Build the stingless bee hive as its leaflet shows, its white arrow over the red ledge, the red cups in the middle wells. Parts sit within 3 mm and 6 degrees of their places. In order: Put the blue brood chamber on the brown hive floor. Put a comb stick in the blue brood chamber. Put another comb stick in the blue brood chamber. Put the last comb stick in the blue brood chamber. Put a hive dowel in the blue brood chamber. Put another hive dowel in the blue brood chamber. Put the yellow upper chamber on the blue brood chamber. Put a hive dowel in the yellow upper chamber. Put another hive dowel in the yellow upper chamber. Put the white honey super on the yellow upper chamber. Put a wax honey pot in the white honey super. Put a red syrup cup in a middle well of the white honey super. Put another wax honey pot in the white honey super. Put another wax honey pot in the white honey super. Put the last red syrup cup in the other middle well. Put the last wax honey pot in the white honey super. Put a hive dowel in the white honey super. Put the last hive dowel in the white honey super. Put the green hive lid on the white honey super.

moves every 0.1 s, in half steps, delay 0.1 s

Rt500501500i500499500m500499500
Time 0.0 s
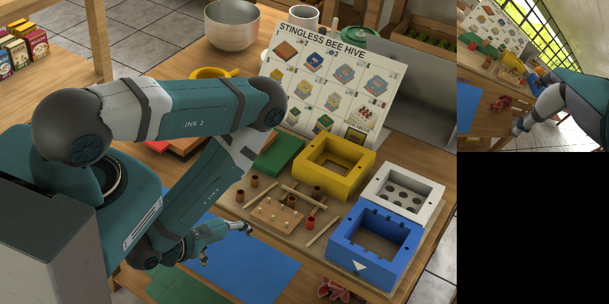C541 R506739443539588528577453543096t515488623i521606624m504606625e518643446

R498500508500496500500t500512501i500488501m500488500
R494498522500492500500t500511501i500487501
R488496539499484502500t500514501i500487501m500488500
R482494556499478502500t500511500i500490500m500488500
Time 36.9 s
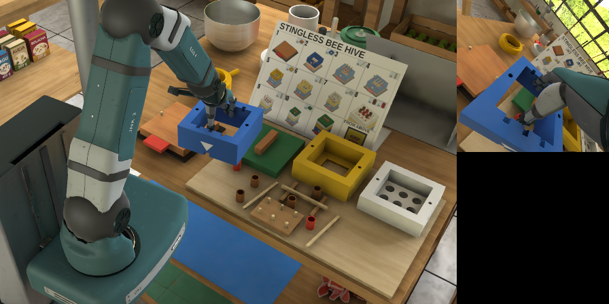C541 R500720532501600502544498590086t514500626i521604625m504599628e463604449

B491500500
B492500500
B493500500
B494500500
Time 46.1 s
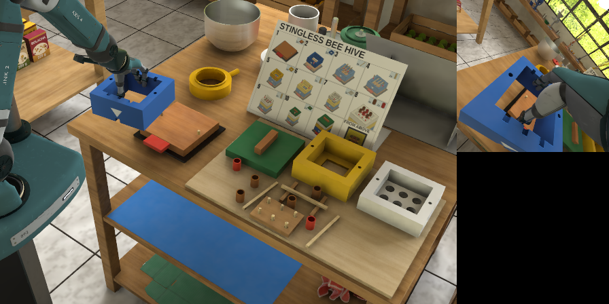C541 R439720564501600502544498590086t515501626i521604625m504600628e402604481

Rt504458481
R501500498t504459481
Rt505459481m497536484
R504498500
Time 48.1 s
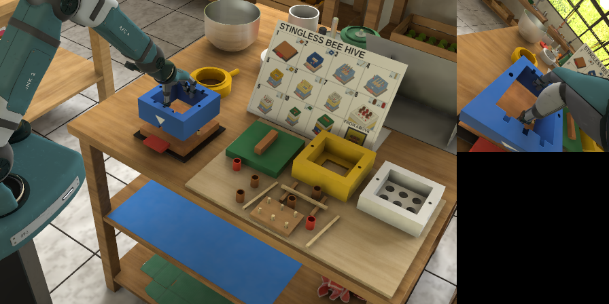C541 R470734570500600502560498580086t515502626i521604625m504600627e420618494

R499508497t505460482
hold
Rt506459482
Rt507459482
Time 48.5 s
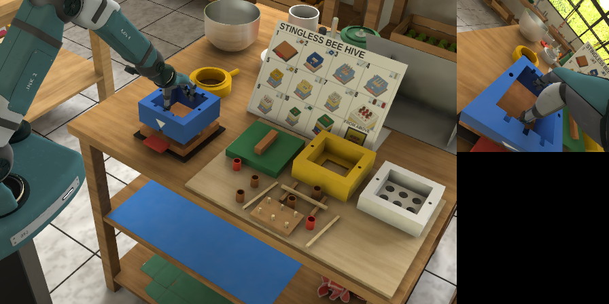C541 R470735570500600502560498580086t515502627i521604625m504602627e420619494

hold
Rt506459482m497536484
R499498497500502500500
R500500496
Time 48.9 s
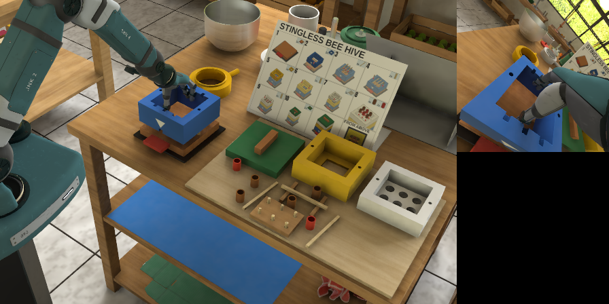C541 R470735570500600502560498580085t516503627i521604625m504602627e420619494

R500504496m497536484
R501506498500500500500t505459482
R500506500m497535484
R500506500
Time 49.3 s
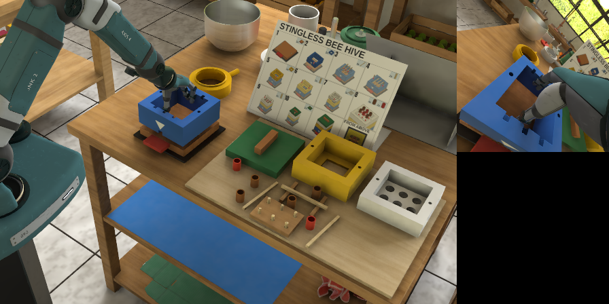C541 R470737570500600502561499579085t515503627i521604625m504602627e421620495

R498508499
R499508497t505459482
R501506498
R500506500
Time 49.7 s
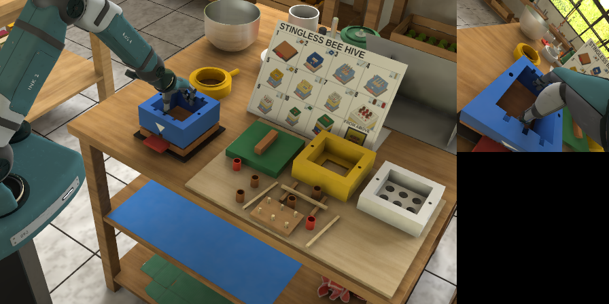C541 R470739570500600502561499580085t515502627i521604625m504601627e421621496

R497506501t505459482
R497506501
Rt504459482
hold
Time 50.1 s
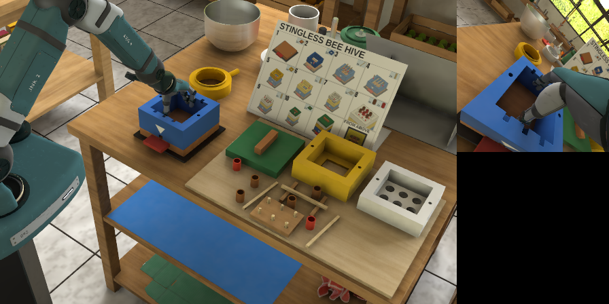C541 R470741570500600502560498580085t515502627i521604625m504601627e422622497

hold
Rt501491496i500490501m499503497
R502498501t500498497i500488500m500495498
Rt500501498i500488500m500492499
R502500501t500503499i500491500m500490500
Rt499500499i500495500m500495500
